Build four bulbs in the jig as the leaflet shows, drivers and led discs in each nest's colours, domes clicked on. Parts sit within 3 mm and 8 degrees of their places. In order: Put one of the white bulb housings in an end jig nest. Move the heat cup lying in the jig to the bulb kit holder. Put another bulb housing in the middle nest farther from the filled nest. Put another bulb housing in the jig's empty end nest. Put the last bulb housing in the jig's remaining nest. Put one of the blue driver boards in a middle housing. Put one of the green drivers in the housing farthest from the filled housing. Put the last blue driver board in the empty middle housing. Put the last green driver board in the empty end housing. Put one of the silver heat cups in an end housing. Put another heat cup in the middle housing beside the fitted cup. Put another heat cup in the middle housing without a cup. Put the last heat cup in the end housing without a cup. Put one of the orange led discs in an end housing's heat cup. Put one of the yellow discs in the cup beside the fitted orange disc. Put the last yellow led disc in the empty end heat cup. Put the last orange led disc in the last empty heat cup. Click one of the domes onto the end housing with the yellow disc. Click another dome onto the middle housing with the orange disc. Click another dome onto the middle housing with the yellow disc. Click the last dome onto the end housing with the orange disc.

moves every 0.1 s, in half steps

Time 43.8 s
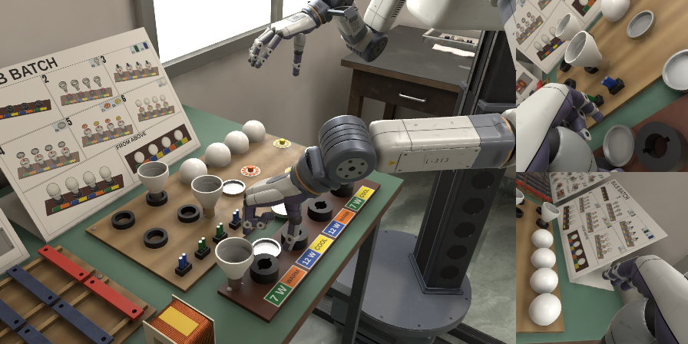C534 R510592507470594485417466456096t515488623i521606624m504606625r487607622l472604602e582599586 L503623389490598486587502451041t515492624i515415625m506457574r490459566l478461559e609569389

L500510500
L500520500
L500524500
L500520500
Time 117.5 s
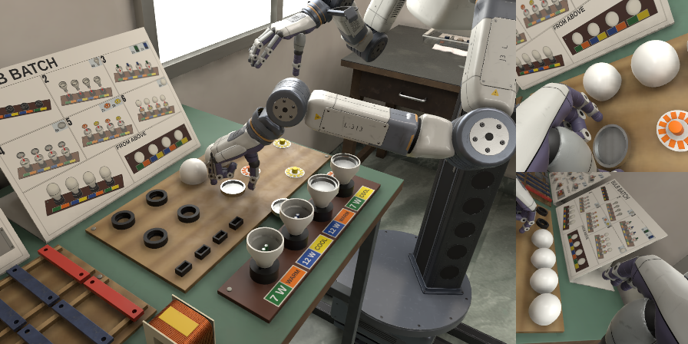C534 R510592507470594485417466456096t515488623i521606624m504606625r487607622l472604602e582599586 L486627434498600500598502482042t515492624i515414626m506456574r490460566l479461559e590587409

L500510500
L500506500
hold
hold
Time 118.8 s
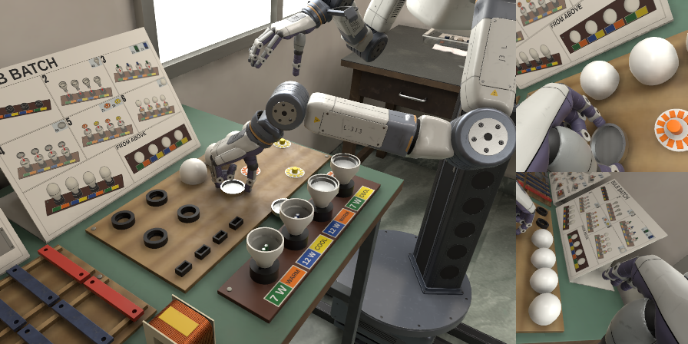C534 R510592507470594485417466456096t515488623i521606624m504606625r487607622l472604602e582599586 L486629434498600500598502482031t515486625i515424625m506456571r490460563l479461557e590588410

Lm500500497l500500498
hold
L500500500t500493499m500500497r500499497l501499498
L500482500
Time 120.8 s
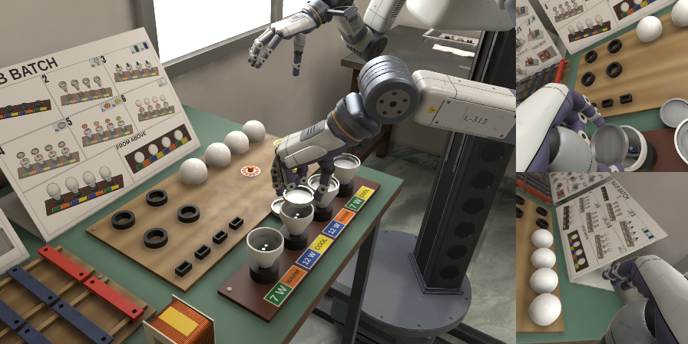C534 R510592507470594485417466456096t515488623i521606624m504606625r487607622l472604602e582599586 L516604395498600501598502482031t515486624i515425625m506455565r490458558l479459552e620569391

L498500500
hold
L498508502
L499520506
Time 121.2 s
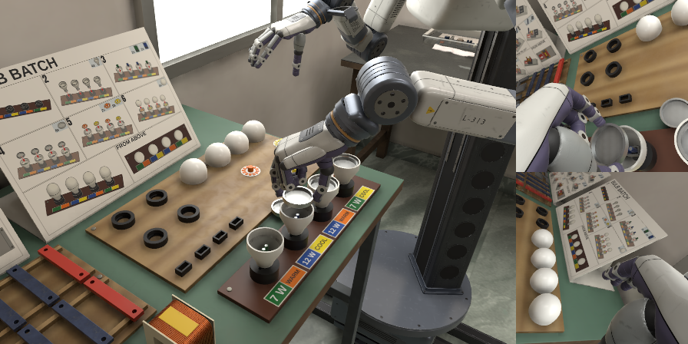C534 R510592507470594485417466456096t515488623i521606624m504606625r487607622l472604602e582599586 L515605395499600500598501482031t515486624i515425625m506455565r490458558l479459552e620569391

L499528508
L501526506498500500500
L501520504
L500516502
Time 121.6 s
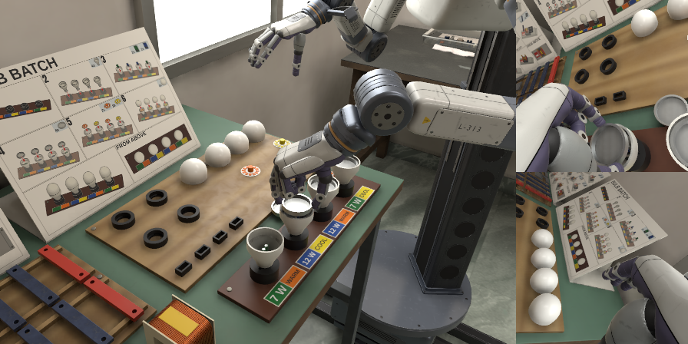C534 R510592507470594485417466456096t515488623i521606624m504606625r487607622l472604602e582599586 L515610396499600500598501482031t515486624i515425625m506455565r490458558l479459552e621571392

L500512500
hold
hold
L500500500t500495500i500506499
Lt500498500i500502500
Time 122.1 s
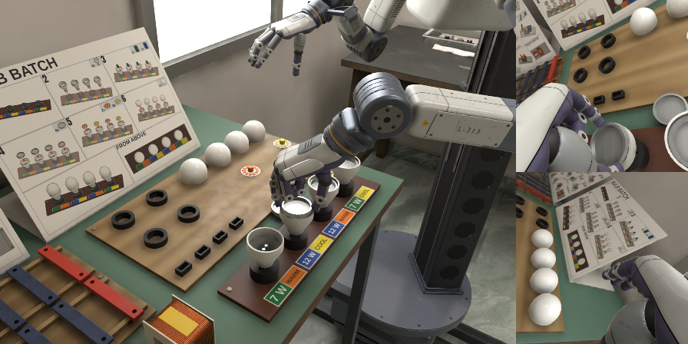C534 R510592507470594485417466456096t515488623i521606624m504606625r487607622l472604602e582599586 L515611396499600500598501482031t515486624i515425625m506455565r490458558l479459552e621571393

Lt500501500i500499500
L500500500t500503500i500496500
Lt500505500i500495500
Lt500506500i500492500m500501504r500500503l500501503
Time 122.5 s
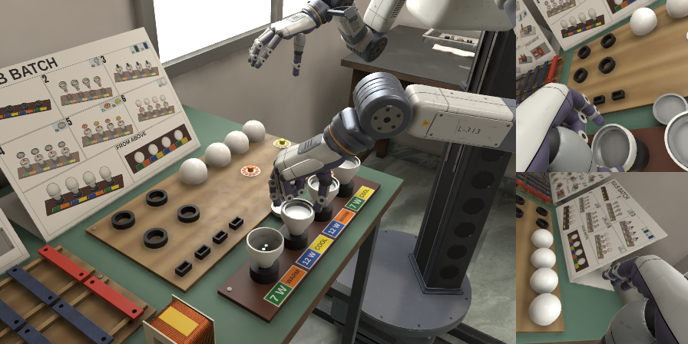C534 R510592507470594485417466456096t515488623i521606624m504606625r487607622l472604602e582599586 L515611396499600500598501482037t515490624i515420625m506455565r490458558l479459552e621571393

Lt500504500i500495500m500501507r500500504l500501504
Lt500500501m500501507r500501503l500501503
Lt500498500m500500505r500500502
Lm500500503r500500502l500500502
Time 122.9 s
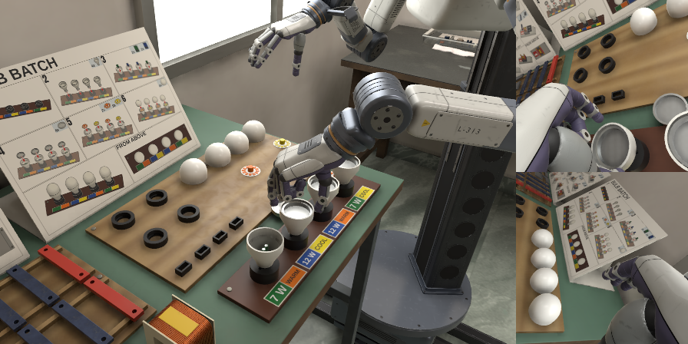C534 R510592507470594485417466456096t515488623i521606624m504606625r487607622l472604602e582599586 L515611396499600500598501482040t515491625i515416625m506457573r490459562l478460556e621571393

Lr500500502
L500496502r500500502
L499480506500496500500r500500502l500500502
L497462515498490498500t500502500i500498500r500500502
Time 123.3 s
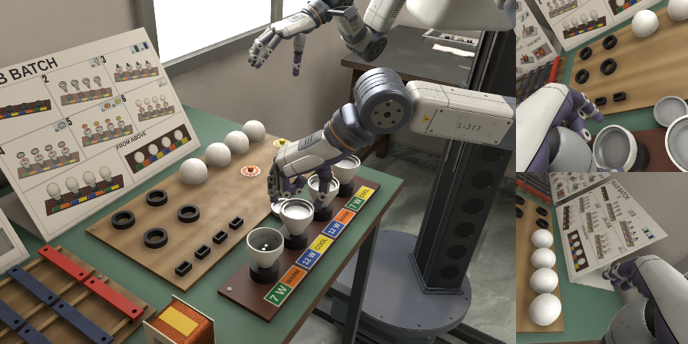C534 R510592507470594485417466456096t515488623i521606624m504606625r487607622l472604602e582599586 L515608397499600500599501484039t515490624i515416625m506457574r490459564l478460558e621571392

L493454532494480499500
L490456546492470499500r500501501l501501501
L490460557490464500500r500501501
L488462557489462498500
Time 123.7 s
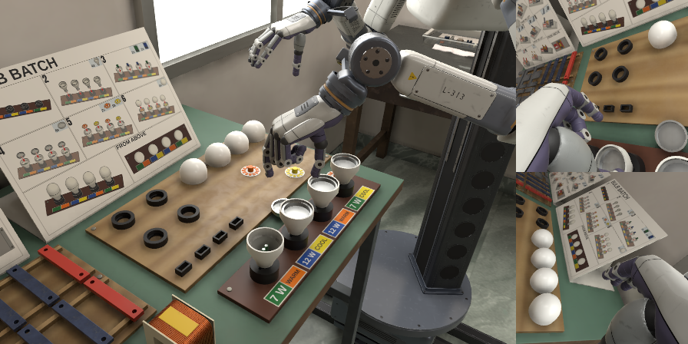C534 R510592507470594485417466456096t515488623i521606624m504606625r487607622l472604602e582599586 L514599406500600493600500505041t515492624i515414625m506457574r490460566l479461560e617573393

L488464557489464498500
L487472555489464498500
L489492553490464500500
L491516550490464500500
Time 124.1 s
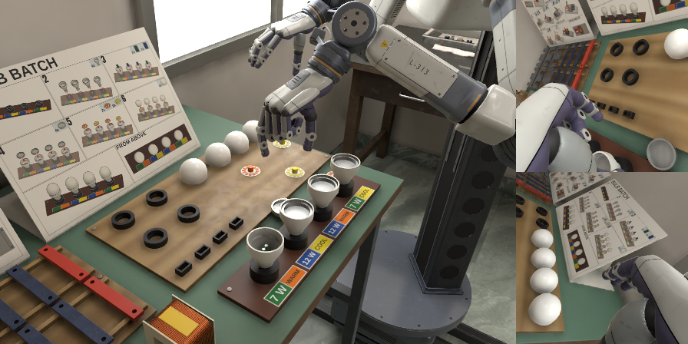C534 R510592507470594485417466456096t515488623i521606624m504606625r487607622l472604602e582599585 L511596417503599486595501530042t515492624i515414625m506457574r490460566l479461560e604577395

L495554538492472499500
L497588519496480499500
L502606502498490498500
L507602493
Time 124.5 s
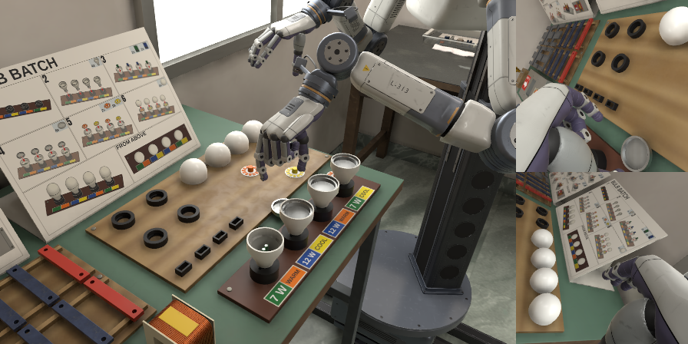C534 R510592507470594485417466456096t515488623i521606624m504606625r487607622l472604602e582599585 L511610420506599484591501542042t515492624i515414625m506457574r490460566l479461560e603584403

L506582491
L505560493
L502530498
L500512500
